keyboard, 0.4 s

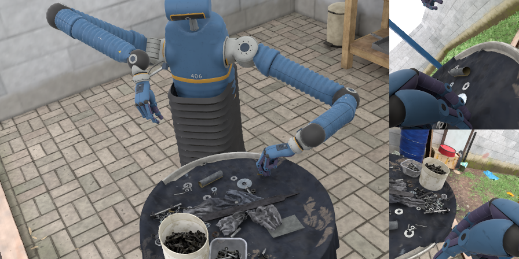R -261 954 1459, 32 94 -11, -28 -2 -96, 4, tips 17 28 144, 15 61 142, 6 34 81, -9 31 70. L 131 1161 1321, -36 93 -1, 93 36 2, 0, tips 14 -33 144, 24 -47 142, 6 -46 142, -9 -35 60. Camera 1191, -7 57 82, 99 13 0

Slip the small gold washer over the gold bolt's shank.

R> x1 L> a1 f7
